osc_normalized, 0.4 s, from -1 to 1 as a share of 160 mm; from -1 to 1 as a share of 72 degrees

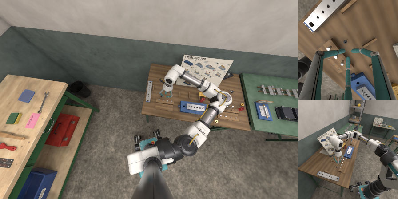R 481 -272 67, -1 0 -100, 1 -100 0, 24, tips 0 -19 200, 16 9 199, -16 9 200. Base. Camera 138 -24 936, 36 -9 -93, -26 -97 0

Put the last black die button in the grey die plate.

[0.061, 0.086, -0.133, 0.003, 0.000, 0.027, 0.72, 0.000, 0.000, 0.000, 0.000, 0.000, 0.000, 0.000, 0.000, 0.000, 0.000, 0.000, 0.000]
